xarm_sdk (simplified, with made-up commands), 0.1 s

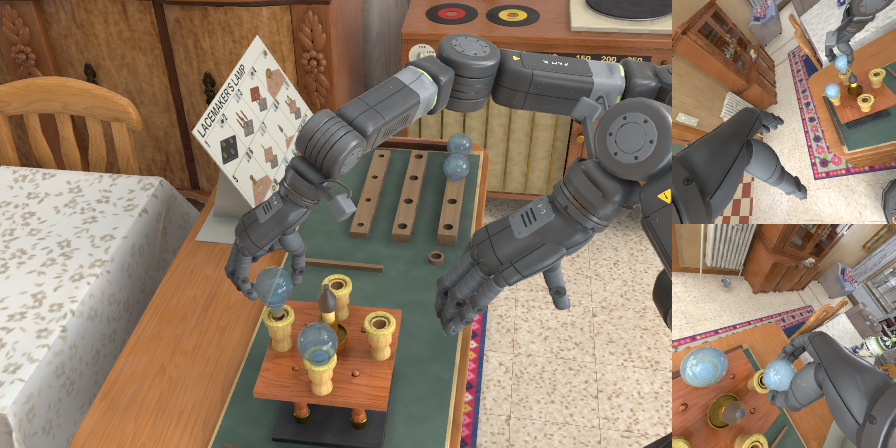R 642 0 263, 0 -1 -100, 97 26 -1, 48, tips 15 14 125, 24 77 125, 6 77 126, -10 43 56, -22 42 50. L 380 246 432, 0 0 -100, -100 0 0, 96, tips 15 12 123, 21 -106 124, 4 -106 125, -13 -107 122, -28 -104 102. Base. Camera 545 818 994, 0 -79 -61, -100 4 -6
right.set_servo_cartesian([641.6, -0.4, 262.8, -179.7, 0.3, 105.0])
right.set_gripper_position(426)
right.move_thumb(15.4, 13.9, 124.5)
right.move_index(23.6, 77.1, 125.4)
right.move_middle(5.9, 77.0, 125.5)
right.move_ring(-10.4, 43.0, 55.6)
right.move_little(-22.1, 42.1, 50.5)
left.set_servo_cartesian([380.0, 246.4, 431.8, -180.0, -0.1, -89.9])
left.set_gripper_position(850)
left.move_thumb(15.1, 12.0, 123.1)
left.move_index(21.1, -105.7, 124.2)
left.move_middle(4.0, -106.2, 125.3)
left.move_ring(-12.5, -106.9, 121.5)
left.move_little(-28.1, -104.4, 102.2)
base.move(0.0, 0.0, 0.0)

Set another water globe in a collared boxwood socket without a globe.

right.set_servo_cartesian([641.7, -0.9, 261.2, -179.7, 0.3, 105.0])
right.set_gripper_position(297)
right.move_thumb(16.3, 26.3, 123.3)
right.move_index(23.5, 71.1, 125.2)
right.move_middle(5.9, 71.1, 124.3)
right.move_ring(-10.6, 43.3, 55.5)
right.move_little(-21.5, 41.3, 50.9)
left.set_servo_cartesian([379.8, 246.3, 431.9, -180.0, 0.0, -90.0])
base.move(0.0, -0.1, 0.0)
